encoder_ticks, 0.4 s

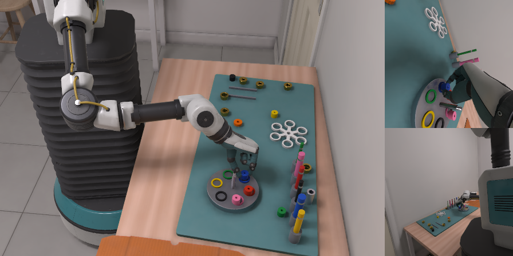R joints -2 61 98 38 -50 -4, 468 -567 56, 8 -40 -91, 98 18 1, 6, tips 15 32 124, 15 63 125, 7 45 62, -10 42 56, -22 42 50. Torso joints 315. Base. Camera 257 -1328 970, 6 72 -69, 100 -8 0
2030,2738,3160,2484,1476,2007,6,15,32,124,15,63,125,7,45,62,-10,42,56,-22,42,50,315,0,0,2048

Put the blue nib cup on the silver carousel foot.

2040,2722,3147,2480,1476,1990,0,16,46,120,17,49,120,7,45,62,-11,42,57,-22,42,50,315,0,0,2048
